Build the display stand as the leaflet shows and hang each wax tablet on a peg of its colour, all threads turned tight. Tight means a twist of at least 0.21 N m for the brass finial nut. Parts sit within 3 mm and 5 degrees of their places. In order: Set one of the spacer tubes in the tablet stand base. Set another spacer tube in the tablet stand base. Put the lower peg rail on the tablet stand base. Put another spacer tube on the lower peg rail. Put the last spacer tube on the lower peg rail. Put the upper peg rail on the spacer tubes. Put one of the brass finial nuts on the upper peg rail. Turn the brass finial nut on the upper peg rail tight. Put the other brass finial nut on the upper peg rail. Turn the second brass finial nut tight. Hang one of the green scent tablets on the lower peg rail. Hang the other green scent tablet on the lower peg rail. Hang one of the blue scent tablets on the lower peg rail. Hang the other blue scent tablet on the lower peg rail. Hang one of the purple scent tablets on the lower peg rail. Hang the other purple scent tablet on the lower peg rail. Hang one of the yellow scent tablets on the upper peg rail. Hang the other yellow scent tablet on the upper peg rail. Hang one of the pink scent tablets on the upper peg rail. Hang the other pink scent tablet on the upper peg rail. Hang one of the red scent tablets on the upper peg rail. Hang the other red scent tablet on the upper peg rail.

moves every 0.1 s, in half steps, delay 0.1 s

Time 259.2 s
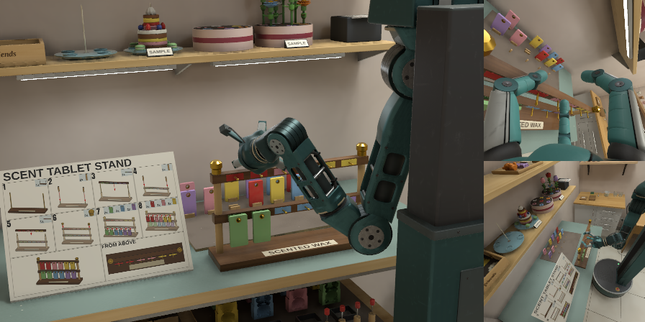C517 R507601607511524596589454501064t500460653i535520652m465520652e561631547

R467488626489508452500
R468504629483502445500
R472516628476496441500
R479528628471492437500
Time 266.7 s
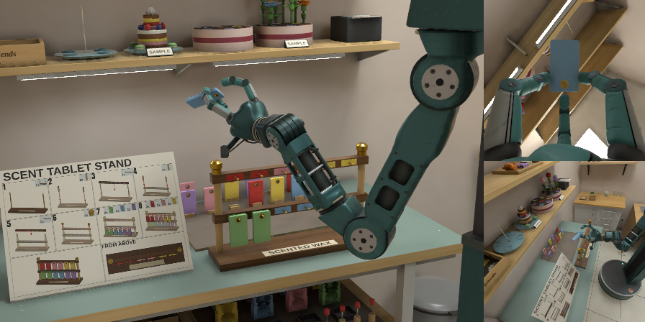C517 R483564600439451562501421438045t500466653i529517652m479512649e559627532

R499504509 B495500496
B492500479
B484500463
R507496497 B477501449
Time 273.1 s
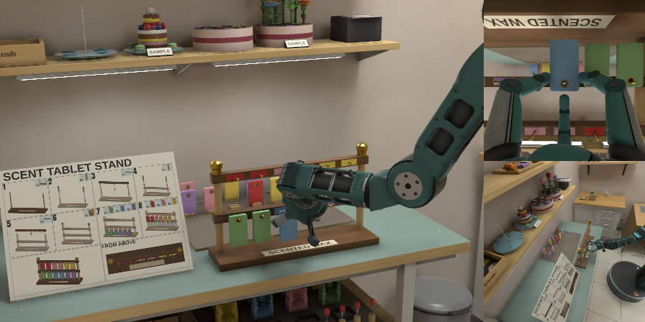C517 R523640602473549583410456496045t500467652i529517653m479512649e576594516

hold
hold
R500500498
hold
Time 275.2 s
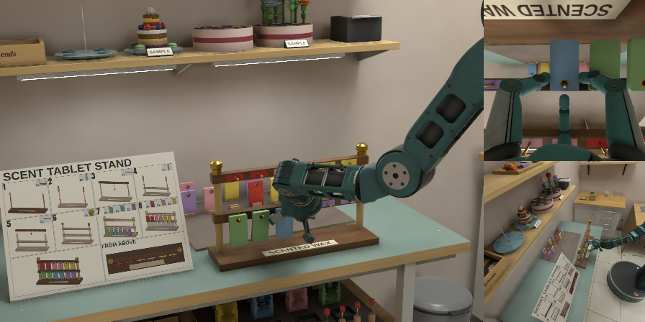C517 R521641608473549583410456496045t500466652i529517653m479512649e572590521

Rt500498500i502501500m498501500
Rt500498500i502501500m497502500
Rt500498500i502501500m497502500
Ri502501500
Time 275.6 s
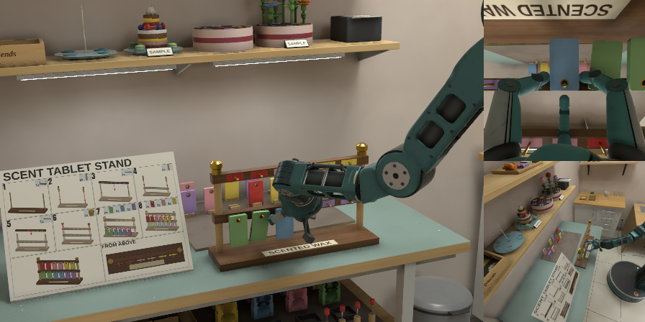C517 R521641608473549583410456496049t500464653i531518653m477513649e572590521

R500498498
R505488485
R513476466t500499500i502501500m499501500
R523468450502502502500t500497500i503501500m493504502
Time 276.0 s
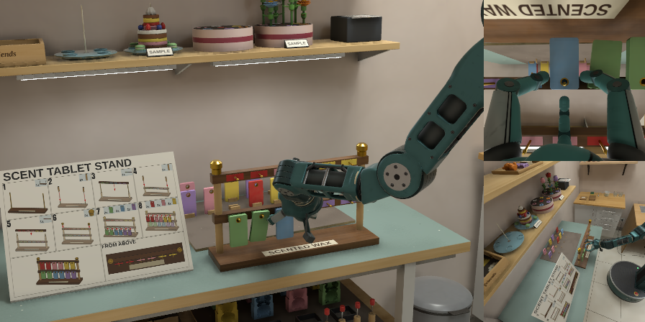C517 R522640607473549583410456496053t500463653i533519653m475514649e573591519

R536462446503504503500m492505503
R564464461505508507500
R592468483508512512500m496503501
R611470508508514510500
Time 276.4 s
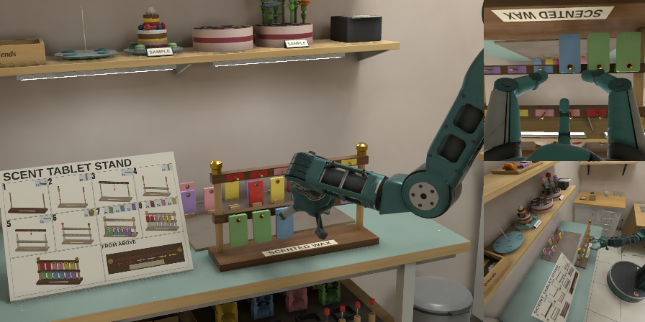C517 R530633597474547585411454498062t500460653i535520653m468519652e584598510

R619466526507516506500m498501500
R621464536508516502500
R617464544509516498500
R611464553508516493500
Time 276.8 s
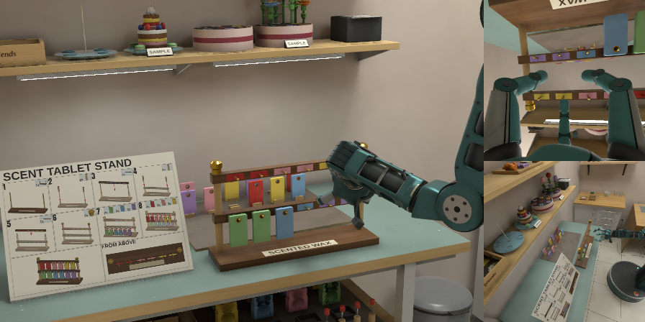C517 R556625601481541589414449505064t500460653i535520653m466520652e598602504

R610462559506516491500
R606462568506516491500
R600464575506516491500
R588466585506516493500
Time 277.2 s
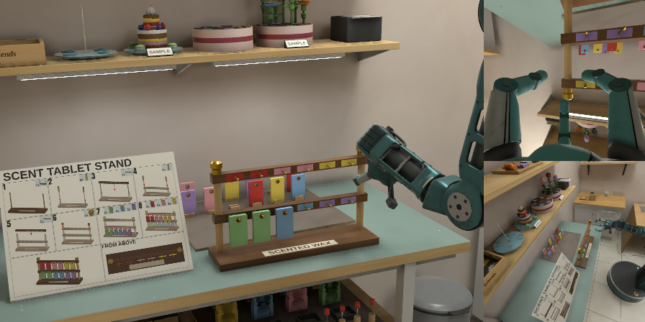C517 R581617614493537593412453512064t500460653i535520653m465520652e600601507

R577464597507516497500
R560464609508514502500
R546464618507512506500
R533464620507510508500
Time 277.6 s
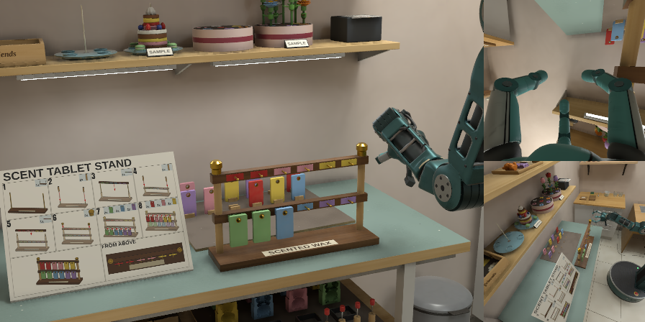C517 R598609635504533594413455520064t500460653i535520653m465520652e599597522

R524466616506510510500
R515474591504508509500
R507482561503506507500
R500490531
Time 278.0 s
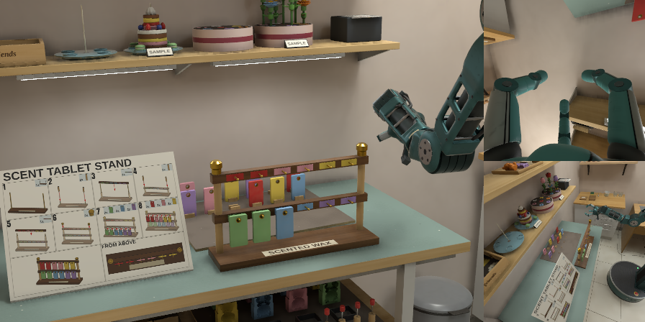C517 R605602657509529595417449523064t500460653i535520653m465520652e598586543

hold
hold
hold
hold
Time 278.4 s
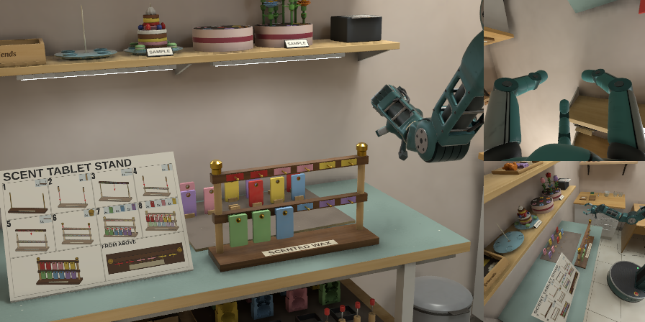C517 R605601662510528595419447524064t500460653i535520653m465520652e597583547

B506500502
R500500500 B518500505
B531500510
B542501516
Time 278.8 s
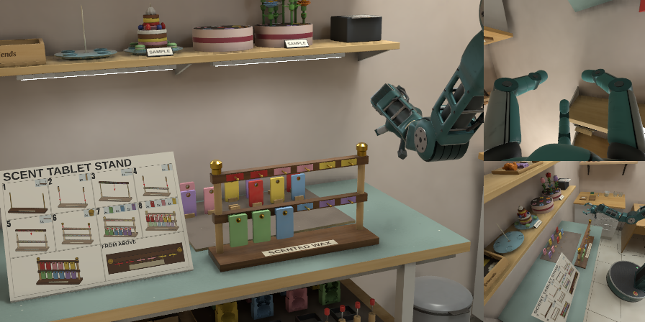C517 R605600664510528595419447524064t500460653i535520653m465520652e597583550

B552501520
B559501519
B562501519
R498500499 B561502520
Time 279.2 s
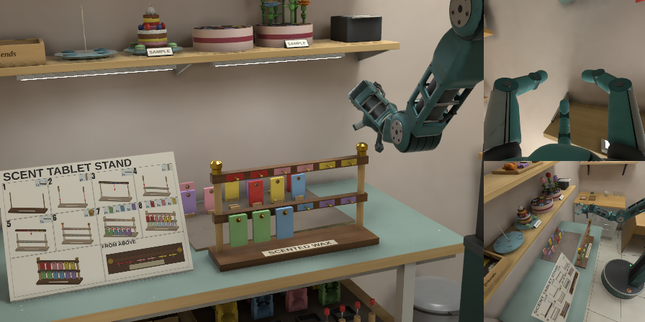C517 R591601686505529596418447520064t500460653i535520653m465520652e588583571

B558502519
R501498498 B553501515
B544501511
B532501510
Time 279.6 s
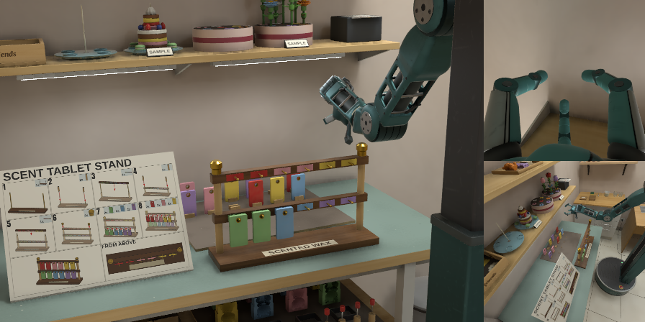C517 R573601710500529596417447516064t500460653i535520653m465520652e577583594

B520501506
B508501501
hold
hold
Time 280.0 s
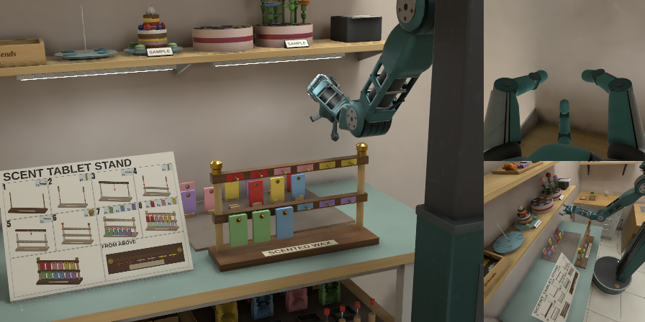C517 R565601719498529596416447514064t500460653i535520653m465520652e573583603

hold
hold
hold
hold
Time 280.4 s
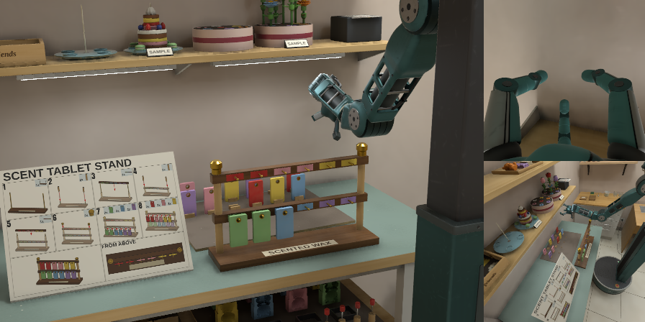C517 R566601718498529596416447514064t500460653i535520653m465520652e573583603

hold
R499500496 B500500500
R488516492496496499500
R472536488491490497500
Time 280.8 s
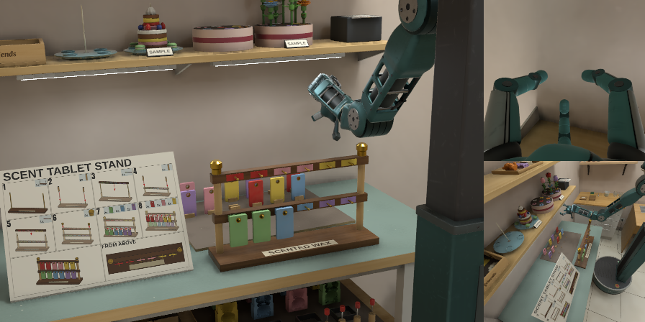C517 R566601718498528596416447514064t500460653i535520653m465520652e573583603

R454560480485484495500
R438580470479480493500
R432592463475476491500
R431594461475472491500
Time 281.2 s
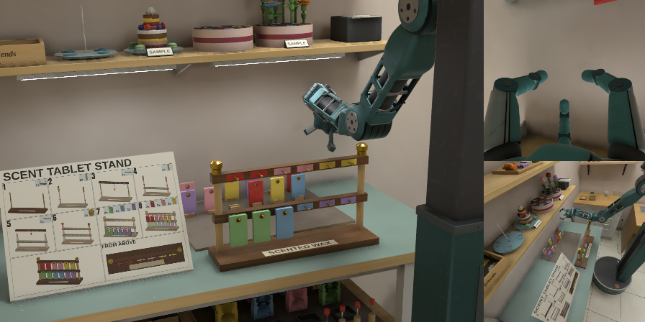C517 R557614713489539591413452510064t500460653i535520653m465520652e571584601

R436594465478472490500
R441588469479474493500
R459570477485480495500
R479548488491486497500
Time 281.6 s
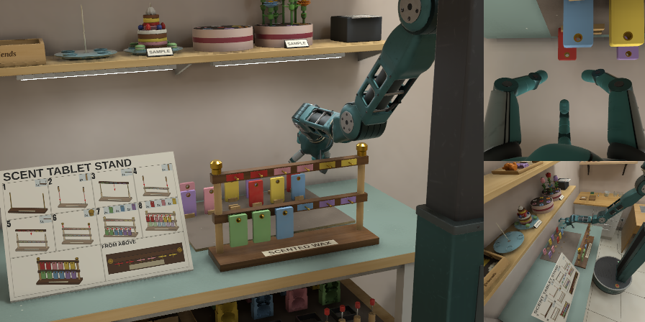C517 R542635705475555580409459500064t500460653i535520653m465520652e567583600

R491526495494492500500
hold
hold
R502498501
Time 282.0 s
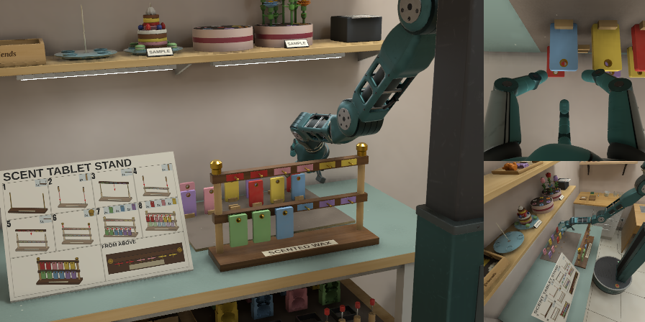C517 R539642703470559575409459495064t500460653i535520653m465520652e566582602

R502502501
R501518503504500499500
R501532504508502501500
R499538502508502503500
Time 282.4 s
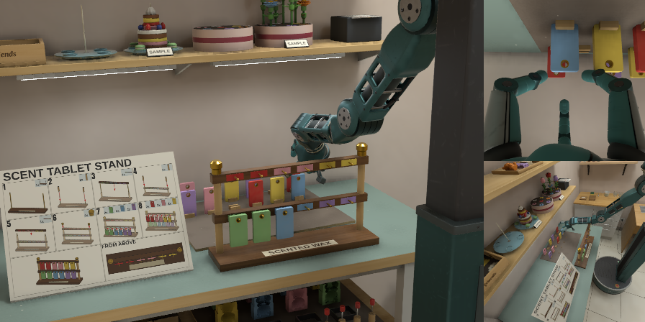C517 R539643704470558576409460495064t500460653i535520653m465520652e566582602

R500532500505500504500t500503500i497498500m502499501
R501518498t500505500i495497500m504498501
R501506498t500505500m504498500
Rt500505500i495497500m505497500
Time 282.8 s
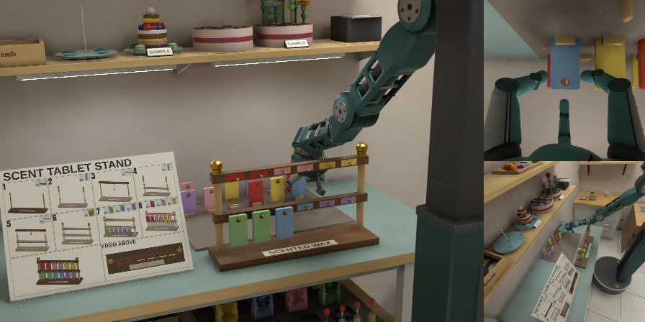C517 R539649704470554578409458494060t500462653i533519653m467519653e565578605

Rt500502499i497498499m503498499
Rt500505499i493496498m507496498
R500498500t500507498i491495497m508495497
R499486502498500499500
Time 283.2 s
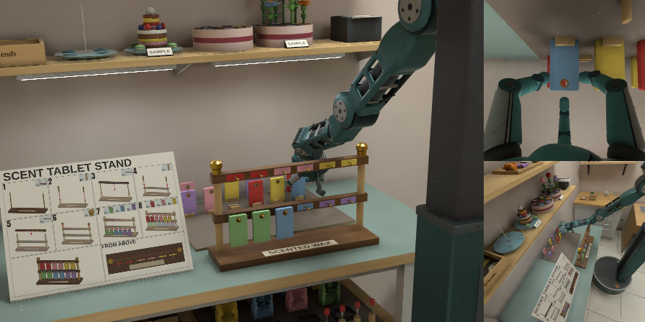C517 R539649704470554578409458494052t500466652i530517653m472516652e565578605

R500472500494500498500t500508498i491495497m505497498
R500464500493500495500
R500466500493500495500
R500480500t500507498m501500500
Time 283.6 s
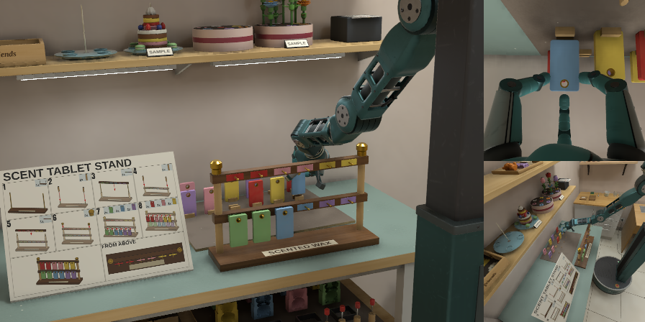C517 R539644704471557576409459495045t500467652i529517652m479512649e566581603

hold
hold
hold
hold
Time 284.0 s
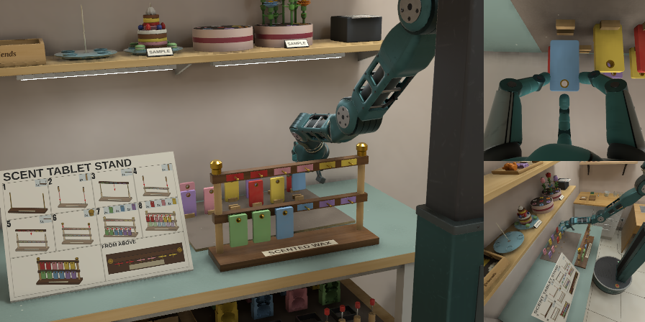C517 R539642704471559575408460496044t500467652i529517652m480512649e566581602

R500498500
R500488500e500490500
R500474500e500474500
R500462500e500462500
R501458498e500460500
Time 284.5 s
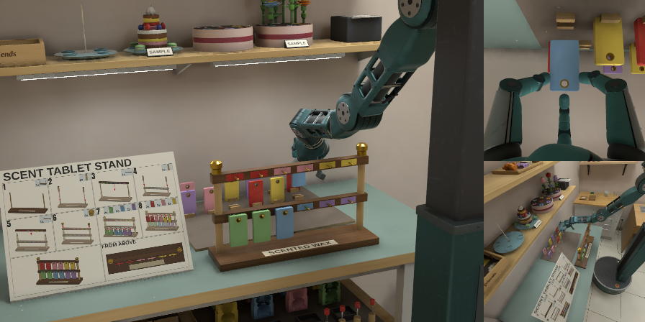C517 R539638704471559576408460496044t500467652i529517652m480512649e566579602

R501464498e500462500
R500482500e499476502
hold
hold
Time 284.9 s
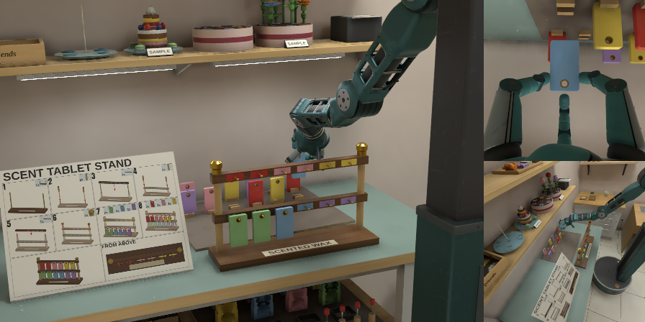C517 R539632704471559575408460496044t500467652i529517652m480512649e566571602

hold
hold
R497486480497504501500
R493470459496506505500
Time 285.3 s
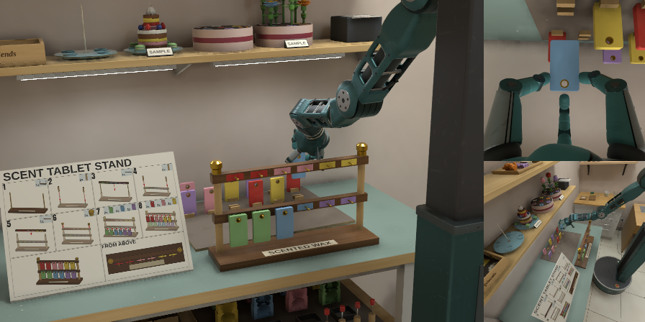C517 R539632704471559576408460497044t500467652i529517652m480512649e566571602

R488454437495508509500
R486444419493510513500
R484436405494512517500
R483430397495510521500
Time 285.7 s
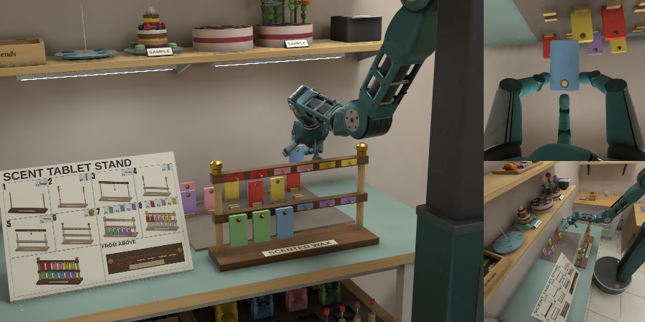C517 R537623691472560575411455504044t500467652i529517652m480512649e569580590

R483430392498510525500
R483430392499510527500
R480434389501510528500
R477436386502510530500
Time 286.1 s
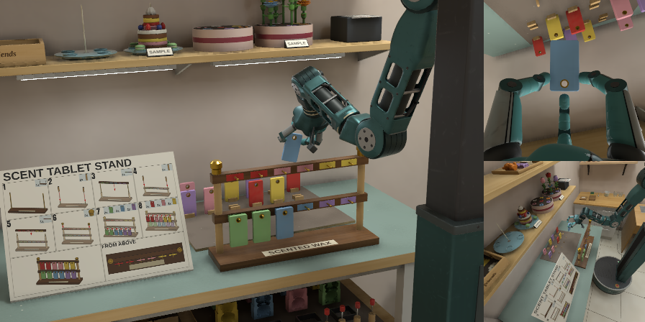C517 R533606665467556576423438512044t500467652i529517652m480512649e573588575

R475442383504508531500
R475450383506506532500
R477458379503502533500
R480464376501500532500
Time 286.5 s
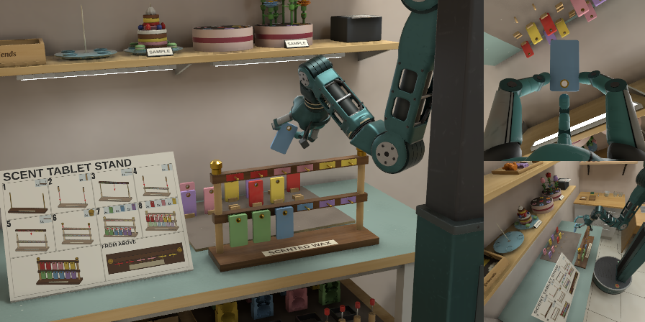C517 R527594639460545580440421514044t500467652i529517652m480512649e579592561

R485478374500500530500
R492496372498498525500
R499524381495494513500
R506556398497492497500
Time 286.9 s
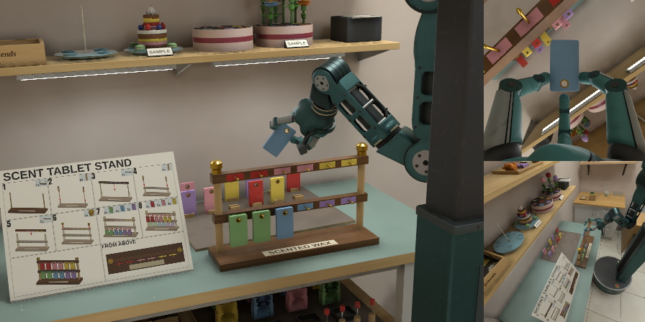C517 R525590611451537579456411515044t500467652i529517652m480512649e592593550

R514588424501492479500
R520612450507492462500
R526624475513490452500
R531626496517490447500
